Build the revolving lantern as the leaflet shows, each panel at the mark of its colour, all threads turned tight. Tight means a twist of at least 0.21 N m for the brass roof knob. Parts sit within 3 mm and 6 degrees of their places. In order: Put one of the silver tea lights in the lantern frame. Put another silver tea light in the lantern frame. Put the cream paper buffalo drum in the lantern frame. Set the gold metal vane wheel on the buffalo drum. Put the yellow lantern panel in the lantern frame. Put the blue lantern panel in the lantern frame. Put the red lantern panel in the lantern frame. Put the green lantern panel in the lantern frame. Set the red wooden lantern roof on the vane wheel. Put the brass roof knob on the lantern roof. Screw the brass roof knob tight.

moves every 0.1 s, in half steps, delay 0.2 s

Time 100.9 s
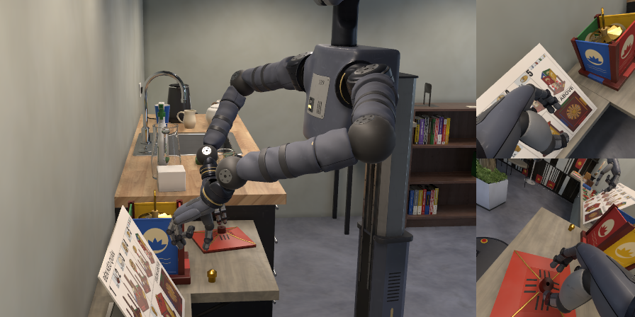C513 R487663726518598494503493400041t515519624i524575626m506575625r490540566l479540559e503561799 L474632590503599514597500474044t515483624i523424626m506423626r490460566l478461559e564559546

R499528502e490514488
R499526502
R500516500
R500516500
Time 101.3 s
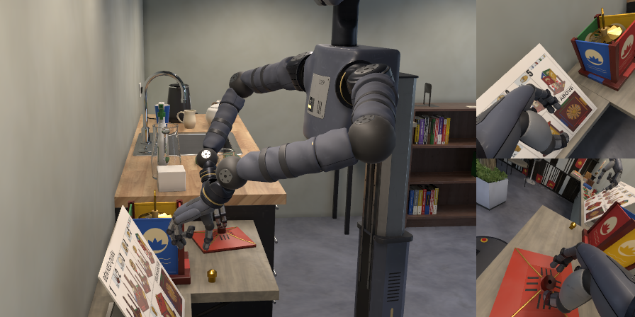C513 R487666726518598494503493400041t515519624i524575626m506575625r490540566l479540559e502562797 L474632590503599514597500474044t515483624i523424626m506423626r490460566l478461559e564559546

R500520500t500504500i500495500m500495500
R502518501t500512500i500487500m500488500
R500512500m500488500
Rt500506500i500493499m500494499
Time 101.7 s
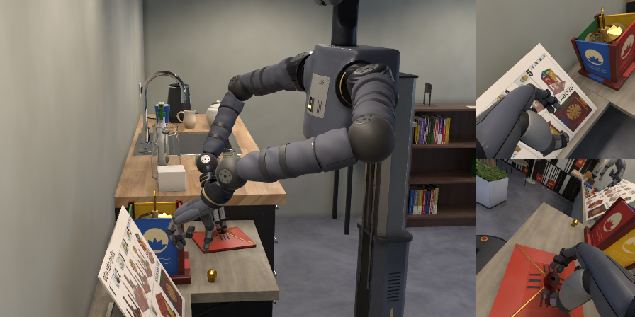C513 R487670726518598494503493400036t515521624i524572626m506572626r490540566l479540559e502565796 L474632590503599514597500474044t515483624i523424626m506423626r490460566l478461559e564559546

Rt500499500
Rt501507498i499496499m500496498r500500499
Rt502516495i498492498m500492497r500500497l500500497
R500500500t502516495
Rr500500497
